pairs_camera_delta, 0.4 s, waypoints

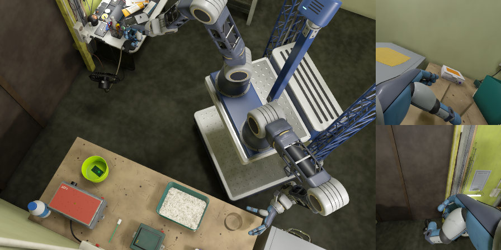R -260 -367 1518, -57 67 48, -62 -73 28, 19, tips 14 18 91, 14 62 92, 5 37 62, -8 34 55. L 260 401 1437, -97 12 23, -2 -93 38, 81, tips 13 10 103, 18 -89 104, 3 -89 105, -11 -90 102. Camera 1545, 2 -38 -93

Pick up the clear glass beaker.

R: position x=+0 y=+0 z=+0 grip=+1 thumb thumb_x=+0 thumb_y=+0 thumb_z=+0 index index_x=+0 index_y=+0 index_z=+0 middle middle_x=+0 middle_y=+0 middle_z=+0 ring ring_x=+0 ring_y=+0 ring_z=+0 | L: position x=-63 y=+11 z=+22 rotation rx=+0.0 ry=+0.0 rz=+0.0
